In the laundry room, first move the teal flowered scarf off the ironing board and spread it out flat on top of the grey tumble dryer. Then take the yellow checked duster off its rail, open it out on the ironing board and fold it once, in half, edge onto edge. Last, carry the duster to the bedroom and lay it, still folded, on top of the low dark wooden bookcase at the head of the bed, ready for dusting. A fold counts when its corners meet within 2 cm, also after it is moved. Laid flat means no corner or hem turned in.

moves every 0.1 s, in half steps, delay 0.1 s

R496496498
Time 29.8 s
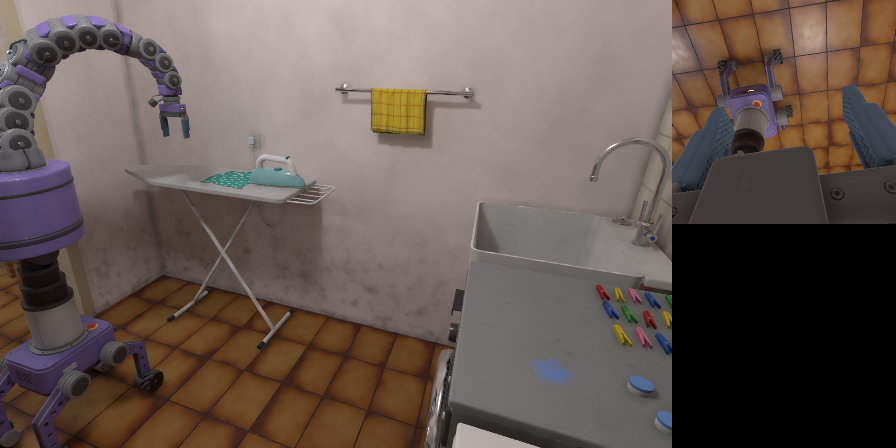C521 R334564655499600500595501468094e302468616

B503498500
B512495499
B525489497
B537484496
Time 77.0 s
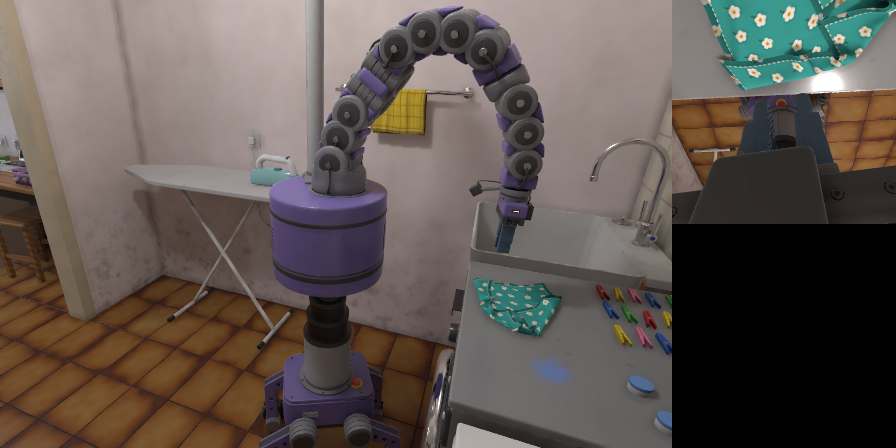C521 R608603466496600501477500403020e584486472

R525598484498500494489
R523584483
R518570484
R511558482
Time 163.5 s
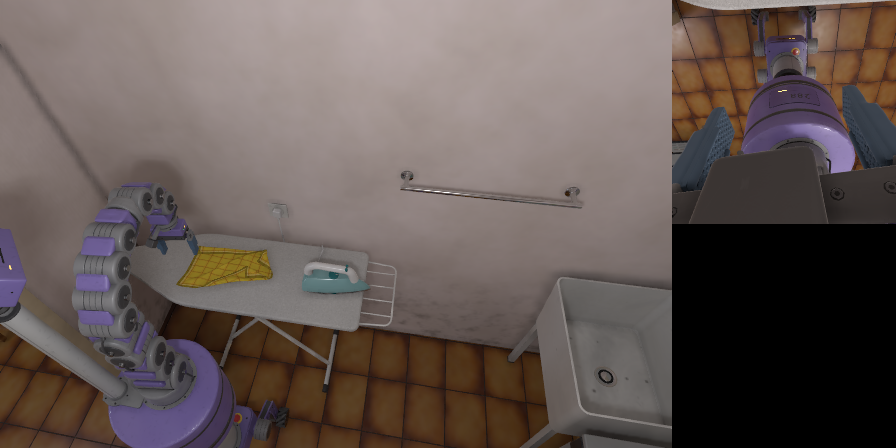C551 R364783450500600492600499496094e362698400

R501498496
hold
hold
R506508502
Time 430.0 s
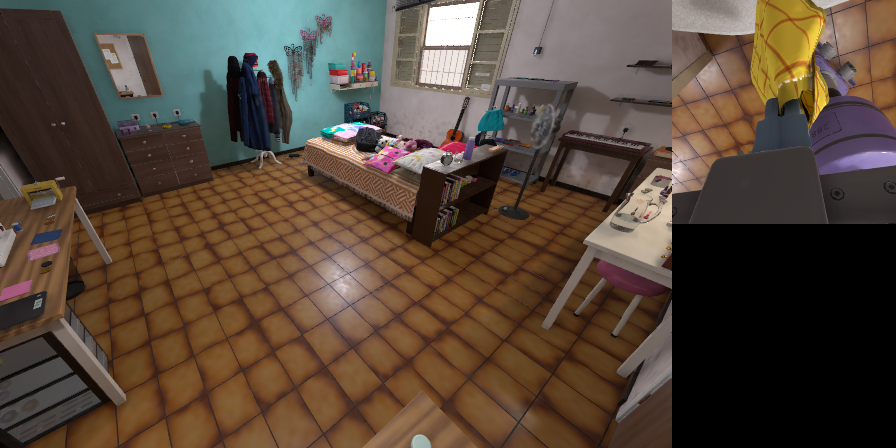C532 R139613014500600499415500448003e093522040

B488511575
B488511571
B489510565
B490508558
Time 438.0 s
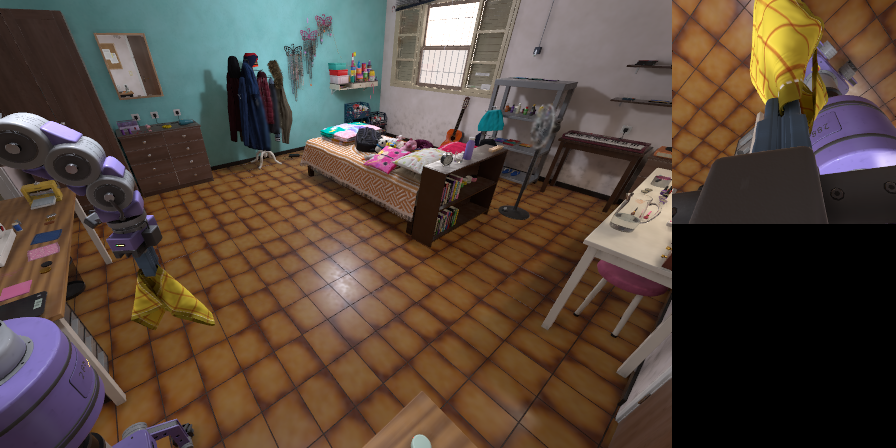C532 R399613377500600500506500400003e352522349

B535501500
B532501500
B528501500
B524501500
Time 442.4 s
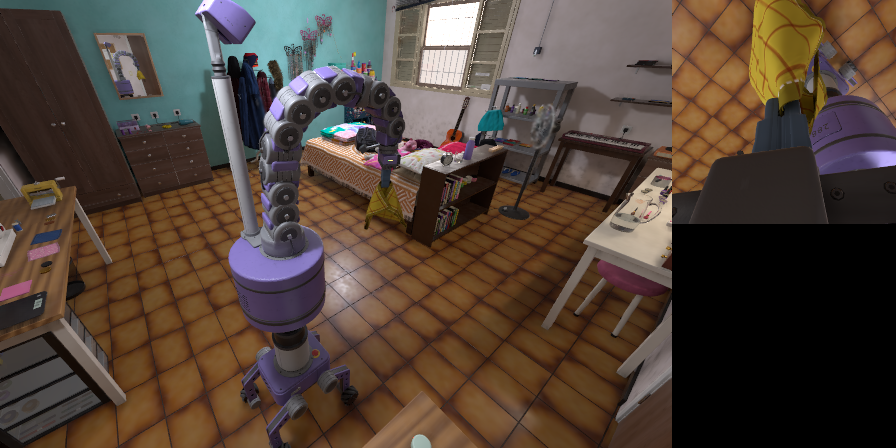C532 R556613498500600500507500400003e507522469

B577497501
B577497501
B577498501
B576498501
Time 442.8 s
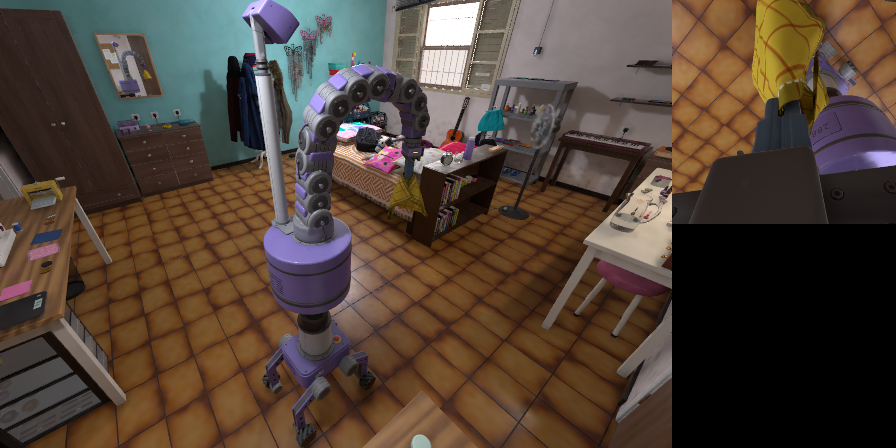C532 R583613519500600500508500400003e534522489

B575498501
B574498501
B573498501
B572497501
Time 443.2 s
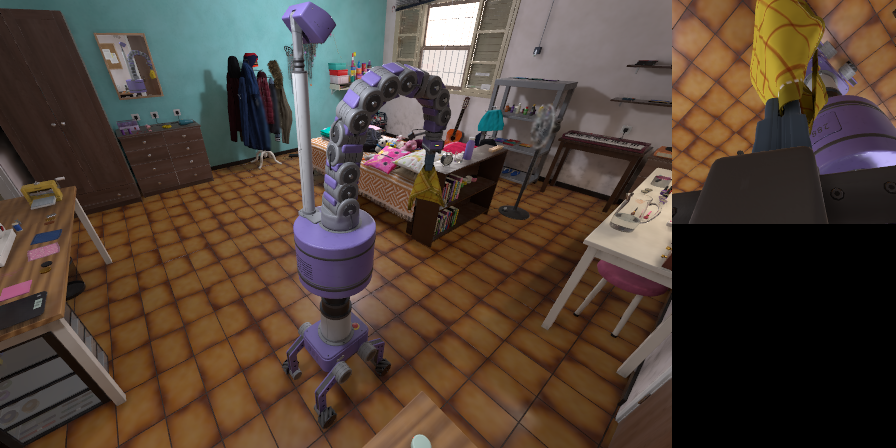C532 R608613539500600500508500400003e559522509

B570497501
B569498501
B567498501
B566498501
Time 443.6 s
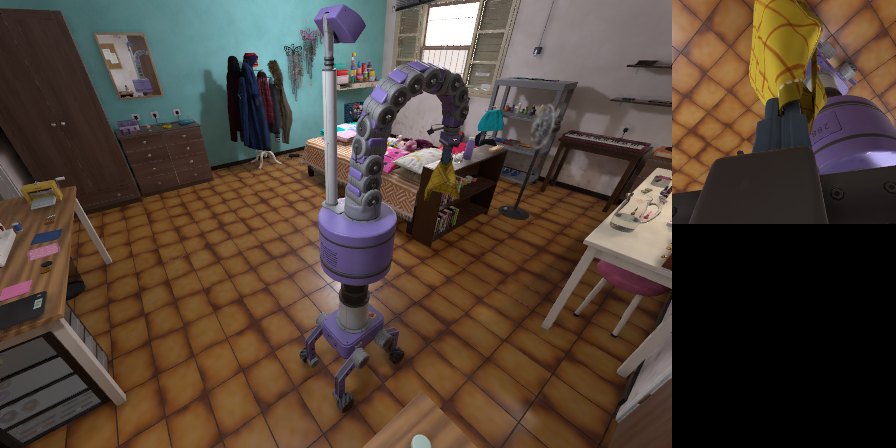C532 R632613558500600500508500400003e584522528

B564498501
B562498501
B560498501
B557498501
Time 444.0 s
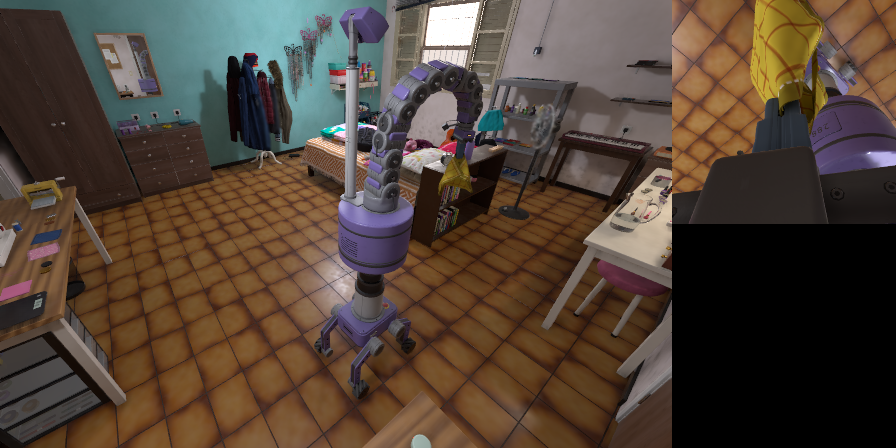C532 R654613575500600500508500400003e606522545

B554499501
B552499501
B549498500
B547498500
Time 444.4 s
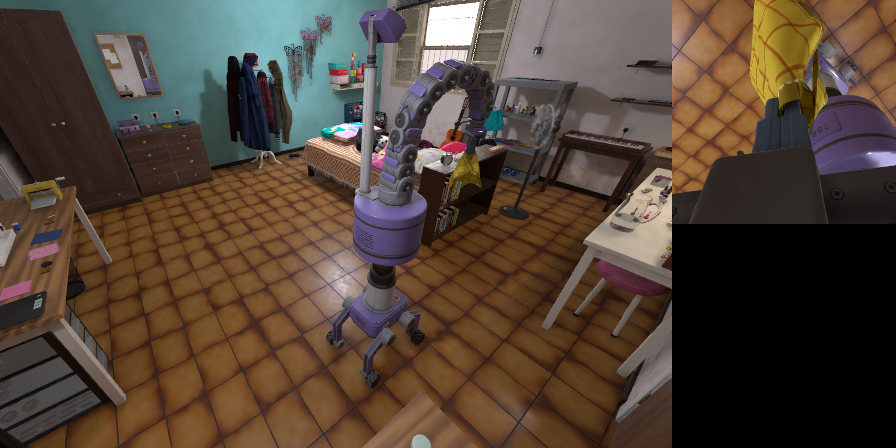C532 R672613590500600500509500400003e624522560

B544499501
B541499501
B537499501
B534499500
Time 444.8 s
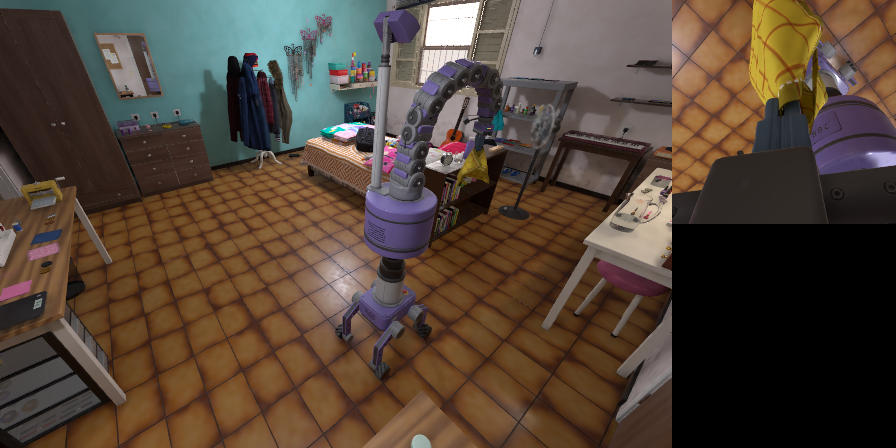C532 R686613601500600500509500400003e640522572

B531499500
B528499500
B524499501
B521499501
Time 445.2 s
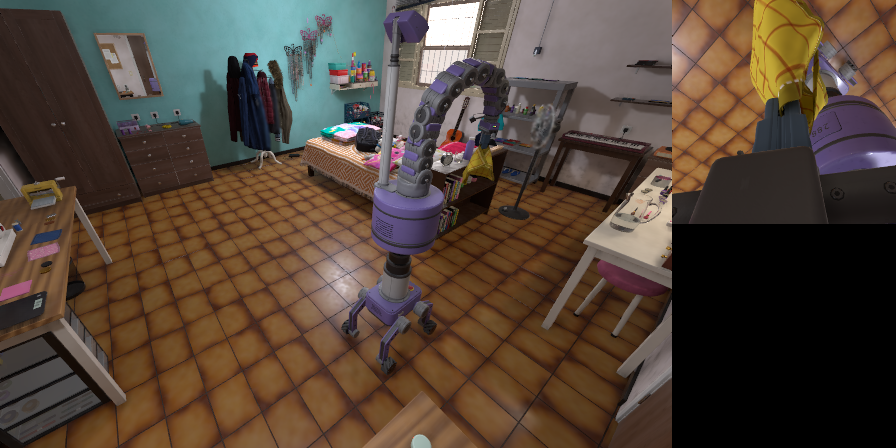C532 R697613609500600500509500400003e650522581

B518499500
B514500500
B510500500
B507500500
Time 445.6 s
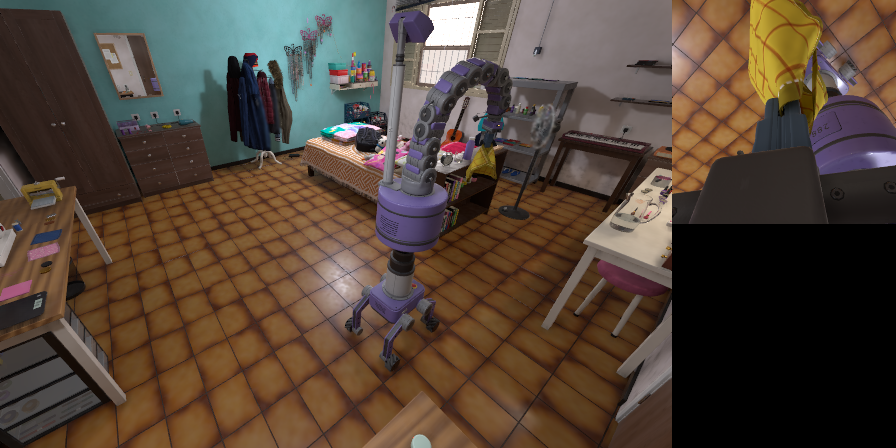C532 R702613614500600500509500400003e657522586

hold
hold
hold
hold
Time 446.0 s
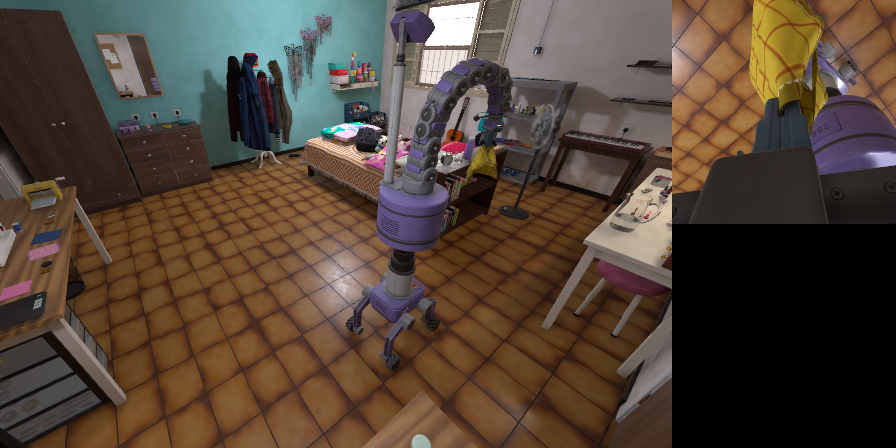C532 R703613615500600500509500400003e658522587

hold
hold
hold
hold
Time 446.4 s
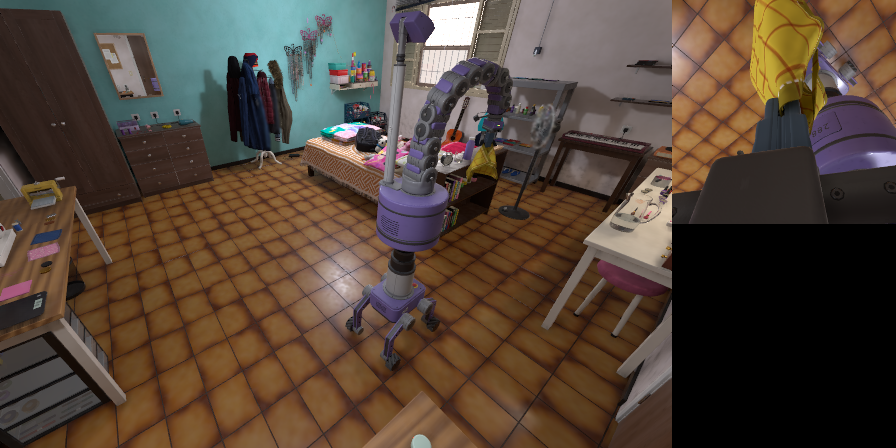C532 R703613615500600500509500400003e658522587

hold
hold
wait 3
B504499501
B509498502
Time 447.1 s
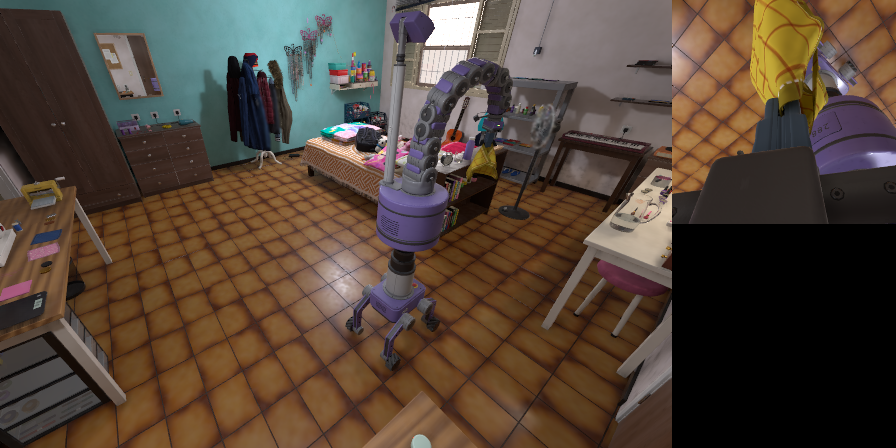C532 R703613615500600500509500400003e658522587

B515497504
B520495505
B527493507
B532492508
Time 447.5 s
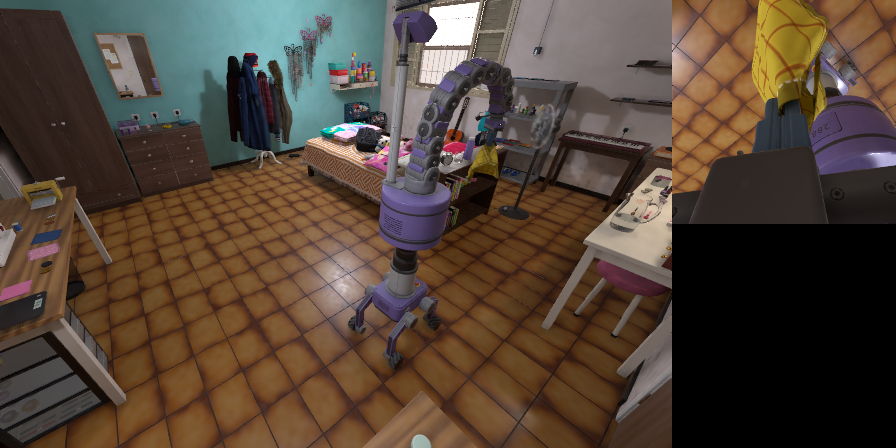C532 R707613619500600500510500401003e663522590

B537492509
B542491510
B547489512
B552488513
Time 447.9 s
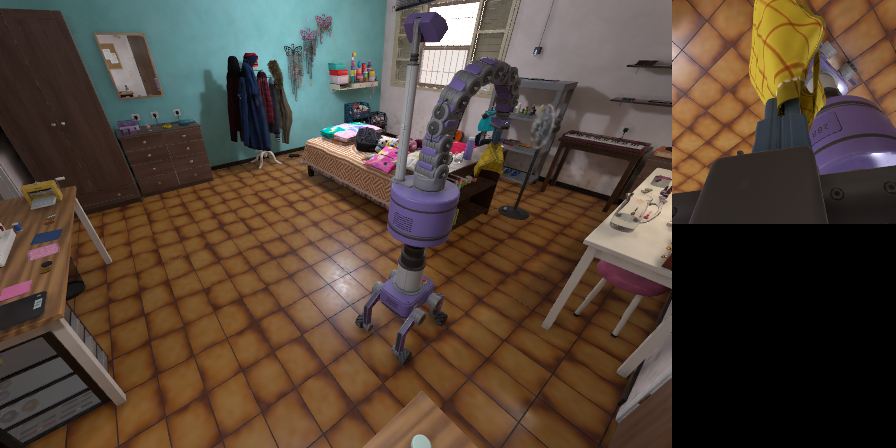C532 R720613628500600500513500401003e677522599

B556487514
B559487515
B562486516
B565485516
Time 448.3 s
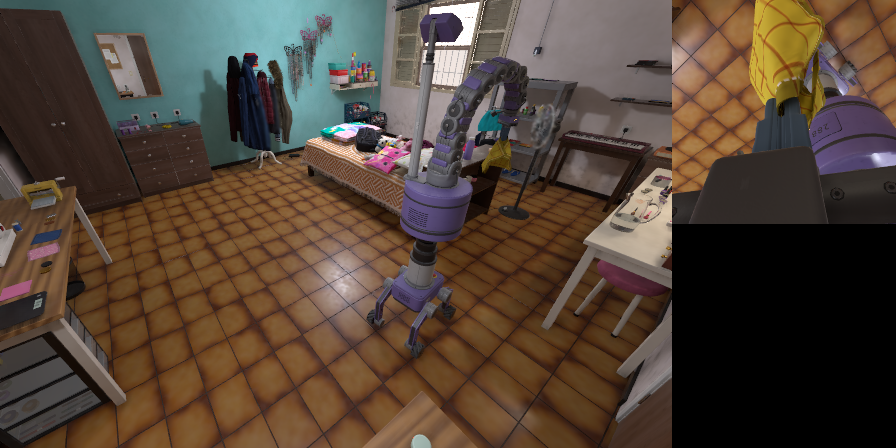C532 R740613645500600500517500401003e697522614

B568484517
B570484518
B571484518
B572484518
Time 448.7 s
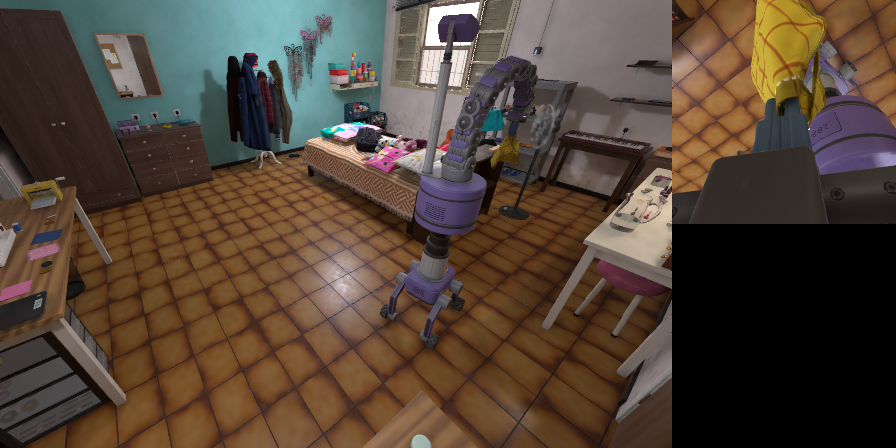C532 R762613666500600500522500402003e721522632

B572484518
B572484518
B572484518
B571484518
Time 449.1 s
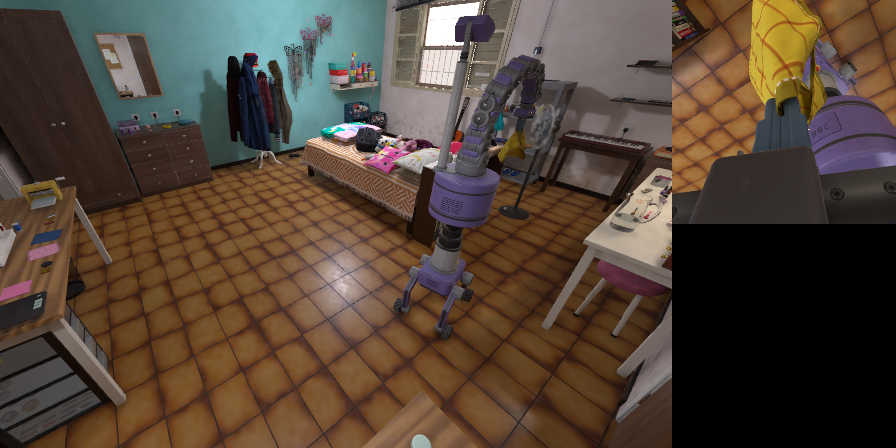C532 R785613689500600500527500404003e746522654

B570485518
B567485517
B565485516
B562486515
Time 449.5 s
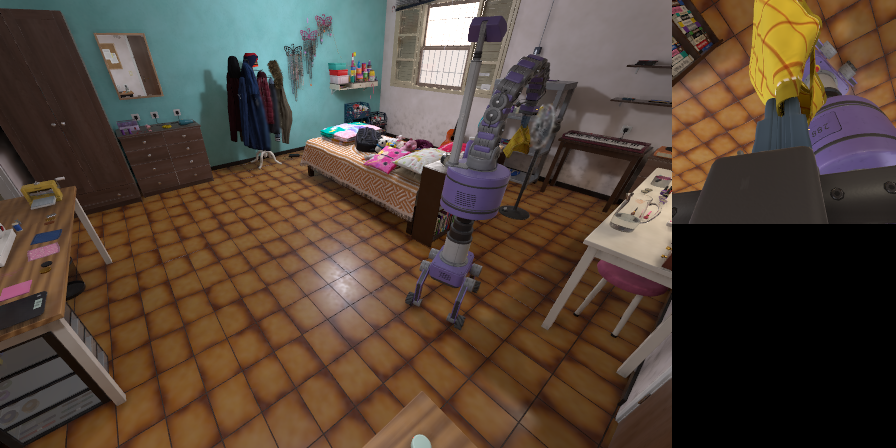C532 R806613713500600500532500405003e768522676

B559487515
B555488514
B551488513
B547489512
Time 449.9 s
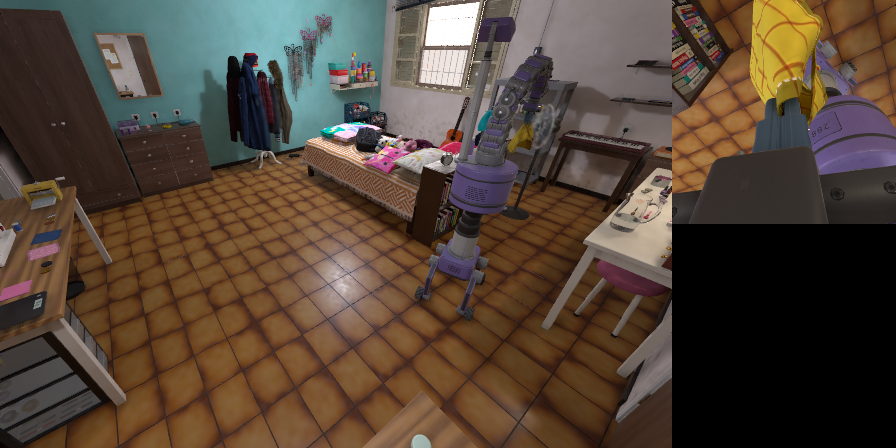C532 R823613735500600500537500407003e787522695

B542490511
B536492509
B531493508
B526494506
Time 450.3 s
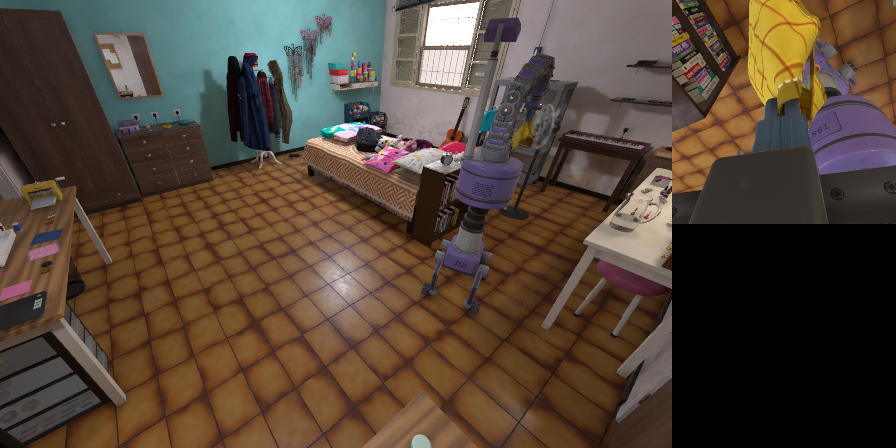C532 R834613750500600500540500408003e799522710

B520495505
B514496504
B508498502
B504499501
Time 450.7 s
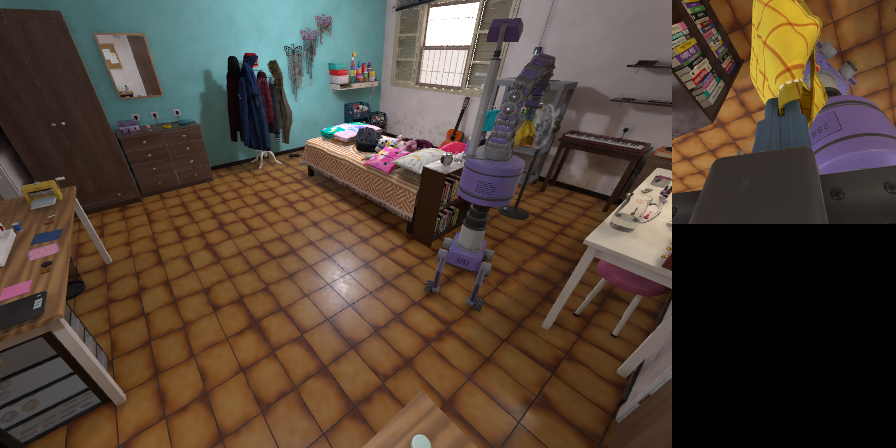C532 R839613758500600500541500409003e806522717

B505496505
B510491513
B517484521
B524478529
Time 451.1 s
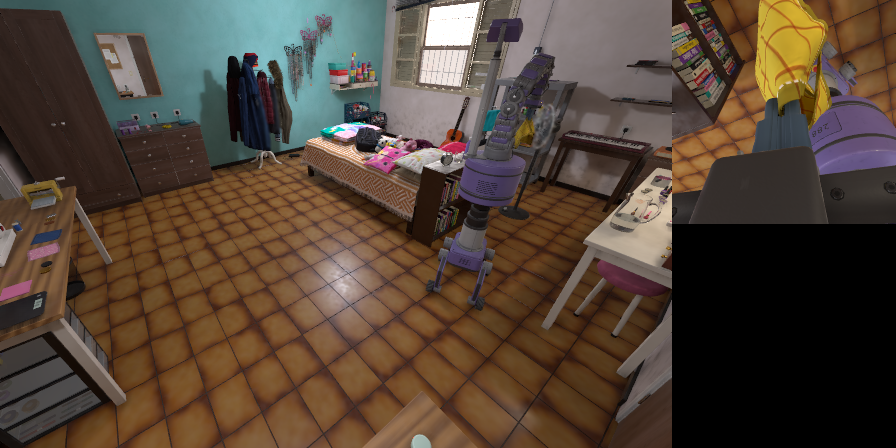C532 R840613762500600500543500410003e808522720

B530473536
B535469542
B540466547
B545463553
